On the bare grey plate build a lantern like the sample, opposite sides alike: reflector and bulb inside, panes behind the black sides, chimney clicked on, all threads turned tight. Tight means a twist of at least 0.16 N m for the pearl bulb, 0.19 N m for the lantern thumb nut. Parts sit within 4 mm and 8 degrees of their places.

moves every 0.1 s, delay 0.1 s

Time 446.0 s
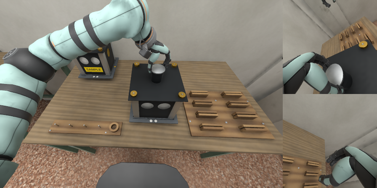C553 R606546313500600500560500580036t512515604i517564605m504564605e628523231 L516565330500600500411500454055t513496604i518428605m503429605e426544306 E502542

Lt500487500i500508500m500503500
L499497499i500509500m500505500
Lm500505499
L499497499
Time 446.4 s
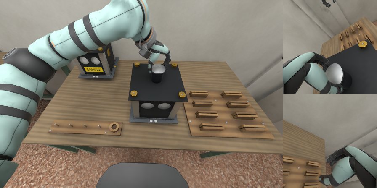C553 R606546313500600500560500580036t512515604i517564605m504564605e628523232 L516565330500600500411500454053t513493604i518428605m504428605e426543306 E502542

Lt501487499m500504499
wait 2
Lt500494500i500504500m500502500
L499498499t500501500i500501500m500501500
Li500499500m500499500
Lt500502500i500498500m500498500
Lt500502500i500498500m500497500
Lt500503500i500497500m500497500
L499497499t500506500i500493500m500493500
L499494499
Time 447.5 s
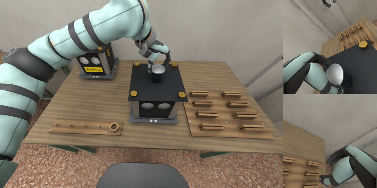C553 R606546313500600500560500580036t512515604i517564605m504564605e628523231 L516565330500600500411500454059t513497605i518426606m503426605e426543306 E502542

L499486498m500495500
L500478498i499499500
L503476494500497499500
L507480489500493500500t500497500i499502500m500503500
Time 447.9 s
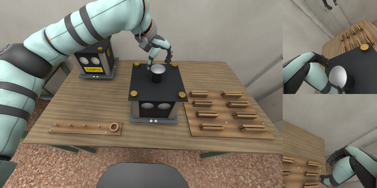C553 R606546313500600500560500580036t512515604i517564605m504564605e628523231 L516560330500600500411500454070t513502604i518420606m503420605e427540306 E502542

L517493479500486500500t500491500i500508500m500508500
L527505469500480500500t500488500i500511500m500512500
L532511464500476500500t500488500i500510500m500512500e532480499
L532514463500475500500t500489500i500511500m500511500
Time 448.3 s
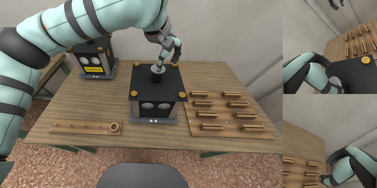C553 R606546313500600500560500580036t512515604i517564605m504564605e628523231 L523557322500600500422500437056t513495605i518427606m503426605e433531305 E502542

L527521468500478499500t500497500i500501500m500501500
L520526476500483499500t500493499i500504499m500502499
L510525485500491499500t500498500i500503500m500502500
L503519493500496499500t500499500i500503500m500502500
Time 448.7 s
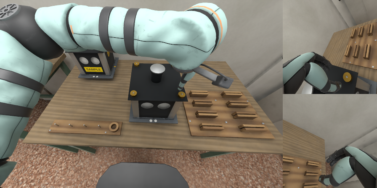C553 R606546313500600500560500580036t512515604i517564605m504564605e628523232 L535566309500600500446500416040t513486604i518433606m503434605e448523303 E502542

L500510498t500496500i500505500m500504500
L499502499500500500500t500499500i500501500m500501500
Lm500501500
hold
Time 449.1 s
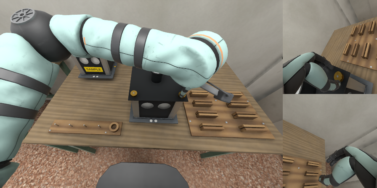C553 R606546313500600500560500580036t512515604i517564605m504564605e628523232 L537572307500600500449500414032t513483604i517438605m504437605e451525303 E502542

L499499499
L499504499
L499509498
L499510498
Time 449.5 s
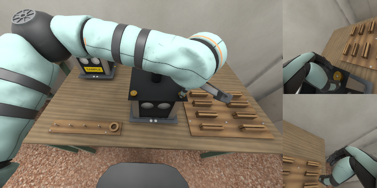C553 R606546313500600500560500580036t512515604i517564605m504564605e628523232 L537573307500600500449500414033t513483604i517438605m504437605e451525304 E502542

L499509499t500498500i500503500m500503500
L499505499t500496500i500505500m500505500
L499501499i500506500m500505500
Lt499496500i500506500m500505500
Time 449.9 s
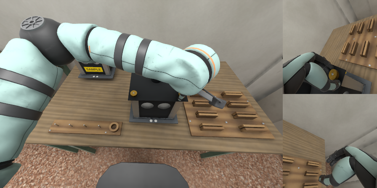C553 R606546313500600500560500580036t512515604i517564605m504564605e628523232 L537577307500600500449500414030t513482604i517440605m504440605e451528304 E502542

Lt499496500i500506500m500505500
Lt500496500i500506500m500505500
Lt500496500i500501500m500505500
Lt500501500m500505500
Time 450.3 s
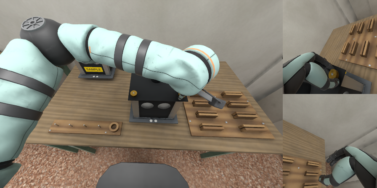C553 R606546313500600500560500580036t512515604i517564605m504564605e628523232 L537577307500600500449500414020t513478605i518445606m504446605e451528304 E502542

Lt500501500m500505500
Lt500495499i500506499m500501499
Lt501487497i500511497m500503498
Lt502480494i499515495m500505497
Lt502480493i499515495m500506497
L499499498500503500500m500507497
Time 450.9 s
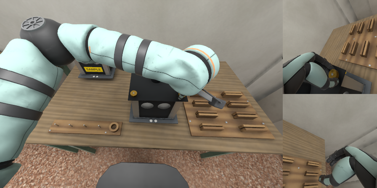C553 R606546313500600500560500580036t512515604i517564605m504564605e628523232 L537577307500600500449500414016t512476604i518447606m503449605e451528304 E502542

L499499499500518500500
L499498499500533500500
L498499499500540500500t502480494i500517494
L499499498500541500500e484536504
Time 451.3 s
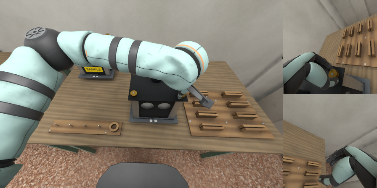C553 R606546313500600500560500580036t512515604i517564605m504564605e628523232 L537577307500600500434500425015t513475604i517446606m503450605e446535306 E502542

L500499498500537500500
L499499498500532499500t498480493m501504498
L499499497500529500500
L499499498500527500500
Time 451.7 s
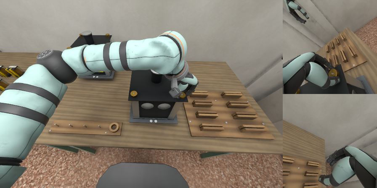C553 R606546313500600500560500580036t512515604i517564605m504564605e628523231 L537578307500600500403500477014t516475605i519446606m503451604e442547307 E502542

L499498498500524500500t495481493
L499498498500522500500
L499499497500521500500
L499498497500519500500t492482493m501503499
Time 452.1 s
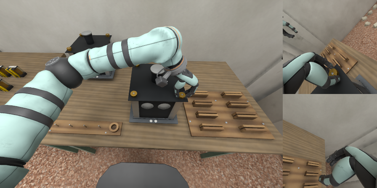C553 R606546313500600500560500580036t512515604i517564605m504564605e628523231 L537577307500600500401500513013t518474604i519446606m503451604e443552307 E502542

L499498497500518500500
L499499497501516500500
L499498497501510500500t490482493i498518493
hold
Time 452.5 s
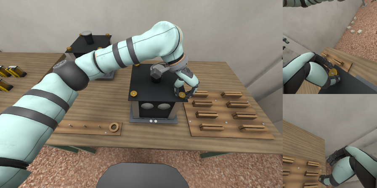C553 R606546313500600500560500580036t512515604i517564605m504564605e628523231 L537578307501600500408501538013t519474604i519446606m503452604e447554306 E502542

hold
Lt495487495i498513495m501501499
Lt497495499i499505499m500501500
Lt500501500i500499500m500499500
L498497497500501501500t499501500i500499500m500498500
Lt499502500i500498500m500497500
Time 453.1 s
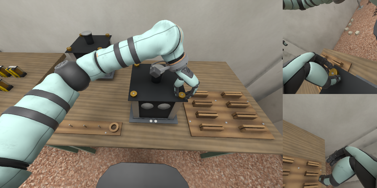C553 R606546313500600500560500580036t512515604i517564605m504564605e628523231 L537577307501600500409501541014t520475604i519445606m503452604e447554306 E502542

L499498496500498500500t499502500i500498500m500497500
L499499496500482500500t498506500i500495499m500491500
L498499498501466501500t495508500i499494499m500488500e484493502
L497499499501459500500t494506500i499496499m501489500
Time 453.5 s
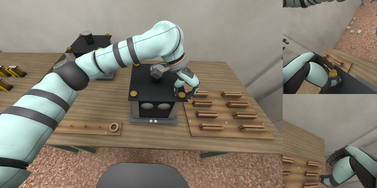C553 R606546313500600500560500580036t512515604i517564605m504564605e628523231 L537577307500600499405500531021t519478604i519442606m502447605e446553307 E502542

L498499499500457500500t494496500i499506500m501502501
L499498499500457500500i499505500m501504501
L500498499500460499500t499494500i499505500e505476499
L500498499500475499500t500495500i500506500m500506500
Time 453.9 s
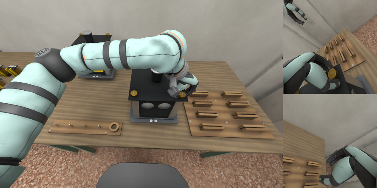C553 R606546313500600500560500580036t512515604i517564605m504564605e628523231 L537577307499600500405499468025t513480604i518443606m503442606e442543307 E502542

Lt500496500i500506500m500506500
Lt500501500i500504500m500506500
Lt500499499m500501499
Lt501490497i499508497m500503498
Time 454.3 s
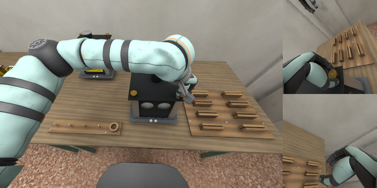C553 R606546313500600500560500580036t512515604i517564605m504564605e628523232 L537577307500600500415500448019t512478605i518446606m503447606e443539307 E502542

L498499499500501500500t502480494i499513495m500505497
L498498499500507500500t503475492i499516494m500508497
L498498499500515500500t502477492i499516494
L498498499500523500500
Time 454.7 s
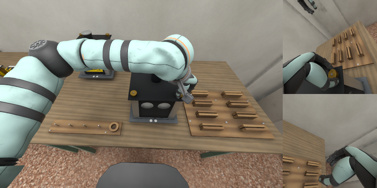C553 R606546313500600500560500580036t512515604i517564605m504564605e628523232 L537577307500600500412500452016t514476604i518447605m503448605e442540307 E502542

L499498499500528500500m501507497
L499498499500528499500t498479492i499517494
L499498498500526499500t497482493i500516494m501504498
L499498497500523500500t497480493i500518494
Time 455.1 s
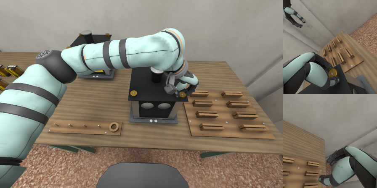C553 R606546313500600500560500580036t512515604i517564605m504564605e628523231 L537577307500600500401500488015t516475604i517446606m503450604e441547307 E502542

L500498497500522500500t496480492i500519493
L499498497500521500500
L499498497500519500500t494479492
L499498497501518500500
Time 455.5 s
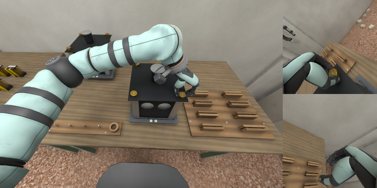C553 R606546313500600500560500580036t512515604i517564605m504564605e628523231 L537577307500600499401500517014t518475604i517445606m503451604e444551307 E502542

L499498497501516500500t492480492
L499498497500510500500
Lt489481492
hold
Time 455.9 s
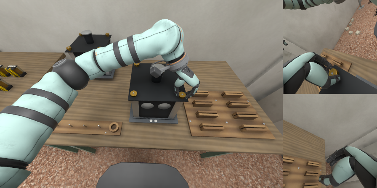C553 R606546313500600500560500580036t512515604i517564605m504564605e628523231 L537577307501600499409501540013t520474604i518446606m503452604e447553306 E502542

hold
Lt494490497i500510497m501501500
L499497497t501500500i500500501m501500500
Lt500501500i500499500m500499500
Lt499502500i500499500m500498500
Lt498502500i500498499m500496500
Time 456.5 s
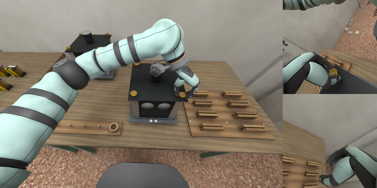C553 R606546313500600500560500580036t512515604i517564605m504564605e628523231 L537577307501600499409501541015t521475604i518444607m503452604e447553306 E502542

L498498496501498501500t498502500i500498499m500496500
L498498496500483501500t496507500i500494499m500488500
L498499498500466500500t494507500i500495499m501488500
L498499499500458500500t494504501i500497500m501491501e485486501
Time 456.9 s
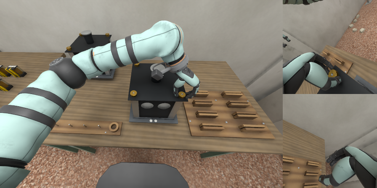C553 R606546313500600500560500580036t512515604i517564605m504564605e628523231 L537577306500600500405500531022t519478604i518441605m503446604e445551307 E502542

L498499500500457500500t495497500i500504500m501502501
L499499499500457500500t497494500m500503501
L500498499500460500500t499494500i500505500m500504500
L500498499501475499500t500496500i500505500m500505500
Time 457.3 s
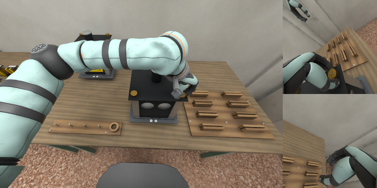C553 R606546313500600500560500580036t512515604i517564605m504564605e628523231 L537577307500600500408499461025t513479604i518442605m504441605e442542307 E502542

L499498499t500499500i500505500
Lt500501500i500505500m500505500
Li499500500m500505500
Lm500505500
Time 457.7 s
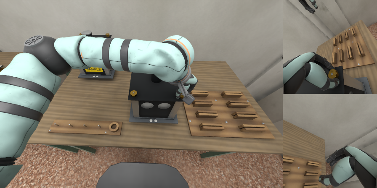C553 R606546313500600500560500580036t512515604i517564605m504564605e628523232 L537577307500600500415501448021t513479605i518445606m504446605e443537307 E502542

L499499499500501500500t500498500i499503500m500500499
L498499499500507500500t501488497i500509497m500502498
L498498498500515500500t502481494i500514495m500505497
L498498499500523500500m500506498
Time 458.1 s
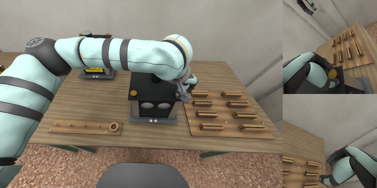C553 R606546313500600500560500580036t512515604i517564605m504564605e628523232 L537577307500600500412500452019t513478605i518446606m504447605e442538307 E502542

L499498499500528500500i499514495
L499498498500528500500t500484495e502521501
L499498497500526500500
L499498497500523500500t497482494i500517494
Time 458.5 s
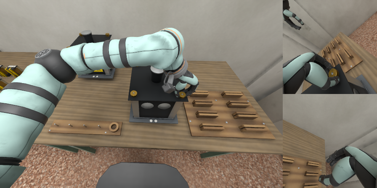C553 R606546313500600500560500580036t512515604i517564605m504564605e628523231 L537577307500600500401500488015t516475604i517446605m503450604e441546307 E502542

L499498497500522500500t496480493i500518494m501504499
L499498497500521500500t495478491i500520492m501504498
L499498497500519500500
L499498497500518500500t494478491
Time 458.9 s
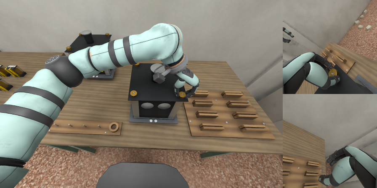C553 R606546313500600500560500580036t512515604i517564605m504564605e628523231 L537577307500600500402500521014t518475604i519446606m503451604e444550307 E502542

L499498497500516500500t492479492
L499498497500510500500
hold
Lt489479491m501502499
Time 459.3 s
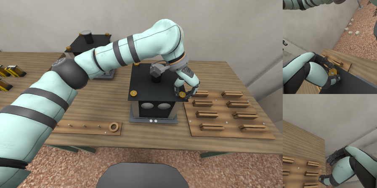C553 R606546313500600500560500580036t512515604i517564605m504564605e628523231 L537577307500600499409501540012t520474604i520447605m503452603e447552306 E502542

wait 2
Lt494489497i498510497m500501500
L498497497t501500500i500501500m500500499
Lt500501500i500499500m500499500
Lt499502500i500499500m500498500
Lt498502500i500499499m500497500
L498497496501498500500t499503500i500498500m500496500
